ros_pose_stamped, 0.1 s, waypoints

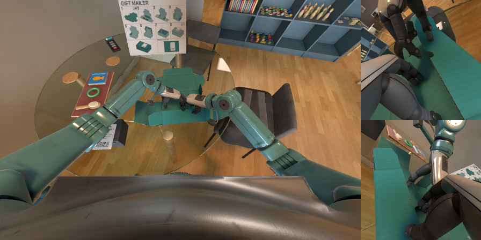R 481 -45 52, 15 20 -97, 55 80 25, 26, tips 15 19 124, 15 75 126, 6 44 74. L 529 35 17, 1 0 -100, -20 98 -1, 70, tips 16 -3 125, 21 -87 125, 4 -88 125. Base. Head 0 62. Camera 139 0 565, 48 0 -88, 0 -100 0
right_pose: {position: {x: 0.4806, y: -0.0447, z: 0.0519}, orientation: {x: 0.296, y: 0.947, z: 0.120, w: 0.042}}
right_gripper: {position: 0.0257}
right_thumb: {thumb_x: 0.0146, thumb_y: 0.0189, thumb_z: 0.1242}
right_index: {index_x: 0.0152, index_y: 0.0755, index_z: 0.1255}
right_middle: {middle_x: 0.0064, middle_y: 0.0436, middle_z: 0.0740}
left_pose: {position: {x: 0.5286, y: 0.0353, z: 0.0168}, orientation: {x: -0.102, y: 0.995, z: -0.002, w: 0.005}}
left_gripper: {position: 0.0696}
left_thumb: {thumb_x: 0.0155, thumb_y: -0.0030, thumb_z: 0.1245}
left_index: {index_x: 0.0206, index_y: -0.0872, index_z: 0.1252}
left_middle: {middle_x: 0.0037, middle_y: -0.0880, middle_z: 0.1248}
base: {forward: 0.0000, left: 0.0000, turn_left: 0.000}
head: {pan: -0.001, tilt: 1.080}

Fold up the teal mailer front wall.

right_pose: {position: {x: 0.4809, y: -0.0444, z: 0.0502}, orientation: {x: 0.294, y: 0.946, z: 0.128, w: 0.039}}
right_gripper: {position: 0.0260}
right_thumb: {thumb_x: 0.0127, thumb_y: 0.0186, thumb_z: 0.1250}
right_index: {index_x: 0.0152, index_y: 0.0756, index_z: 0.1255}
right_middle: {middle_x: 0.0064, middle_y: 0.0431, middle_z: 0.0744}
left_pose: {position: {x: 0.5268, y: 0.0377, z: 0.0018}, orientation: {x: -0.098, y: 0.995, z: 0.001, w: -0.001}}
left_gripper: {position: 0.0709}
left_thumb: {thumb_x: 0.0149, thumb_y: -0.0037, thumb_z: 0.1248}
left_index: {index_x: 0.0207, index_y: -0.0899, index_z: 0.1252}
left_middle: {middle_x: 0.0039, middle_y: -0.0894, middle_z: 0.1248}
base: {forward: 0.0000, left: 0.0001, turn_left: 0.000}
head: {pan: -0.002, tilt: 1.074}
